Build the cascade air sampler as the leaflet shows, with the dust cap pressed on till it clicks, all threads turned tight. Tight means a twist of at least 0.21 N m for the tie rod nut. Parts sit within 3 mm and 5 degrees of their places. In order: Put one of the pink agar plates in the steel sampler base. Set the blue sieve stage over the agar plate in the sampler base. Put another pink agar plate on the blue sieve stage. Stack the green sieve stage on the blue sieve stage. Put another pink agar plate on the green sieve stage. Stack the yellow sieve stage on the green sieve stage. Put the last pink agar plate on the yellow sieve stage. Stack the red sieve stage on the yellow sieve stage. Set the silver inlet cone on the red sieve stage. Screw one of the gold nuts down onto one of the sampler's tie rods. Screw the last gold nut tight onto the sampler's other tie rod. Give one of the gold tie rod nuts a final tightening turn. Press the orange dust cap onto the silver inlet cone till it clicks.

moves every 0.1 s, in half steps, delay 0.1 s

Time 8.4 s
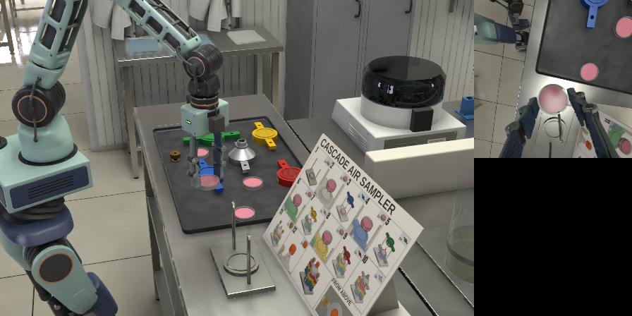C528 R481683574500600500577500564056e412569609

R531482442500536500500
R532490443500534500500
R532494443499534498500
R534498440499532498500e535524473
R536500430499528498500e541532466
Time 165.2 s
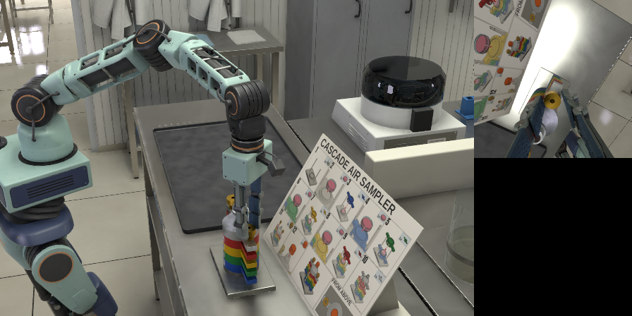C528 R503684523500600500443500418039e454611597

R500500500500492500500
R500500500500454500500
R500500500500414500500
R500500500500396500500e492490493
R500500500500392500500
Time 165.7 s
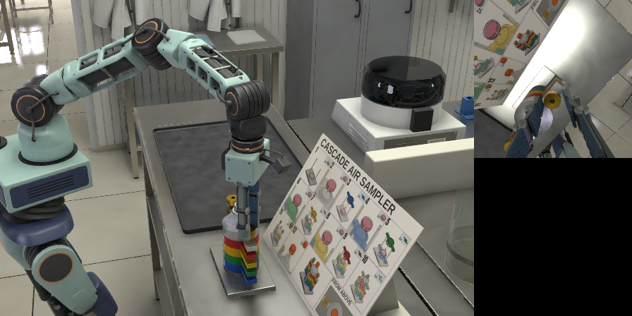C528 R503684523500600500472500404039e453609596

R500500500499392498500
R500500500499394498500
R500500500500394500500
R500500500500392500500e491490491
R500500500500392500500
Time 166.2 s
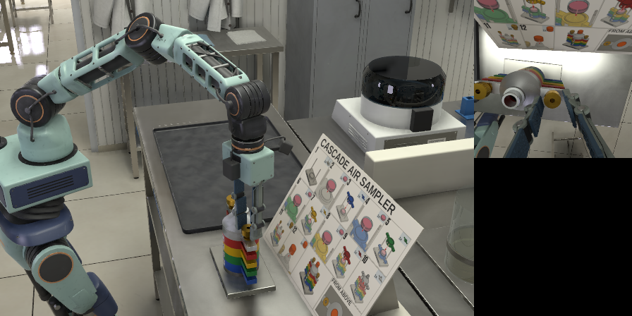C528 R503684523500600500567500425039e450606593

R498500501500392500500
R500498500501392497500
R500500500502392499500
R500500500500394500500
R501500502499392498500e491488491
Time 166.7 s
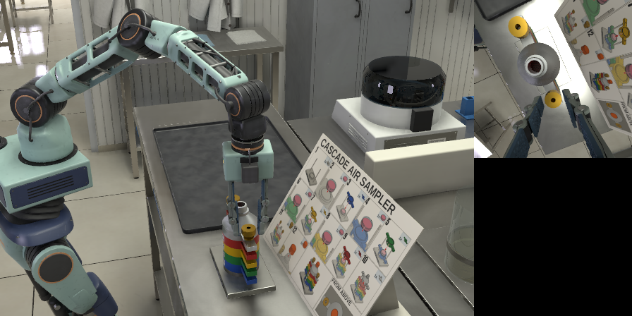C528 R503684523500600500598500518039e447602590

R500500500499394498500
R500500500500392500500
R500500500500394500500
R501500502500392500500
R500500500500392500500
